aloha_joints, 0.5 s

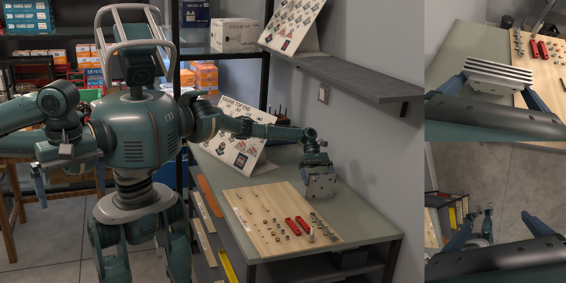R joints 136 63 -102 108 -60 111 -131, 360 -298 418, 0 0 -100, 0 -100 0, 110. L joints 140 126 -124 54 112 -82 -93, 221 694 75, 68 -31 -66, -41 -91 0, 110. Torso joints 484. Base. Camera 1101 -457 842, -75 52 -40, 57 82 1
[2.452, 2.193, -2.166, 0.938, 1.948, -1.426, -1.626, 1.00, 2.366, 1.095, -1.772, 1.888, -1.054, 1.935, -2.288, 1.00, 0.484, 0.000, 0.000, 0.000]

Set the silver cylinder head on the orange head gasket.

[2.489, 2.193, -2.205, 0.898, 1.943, -1.419, -1.658, 1.00, 2.365, 1.094, -1.772, 1.888, -1.054, 1.935, -2.288, 1.00, 0.484, 0.000, 0.000, 0.000]
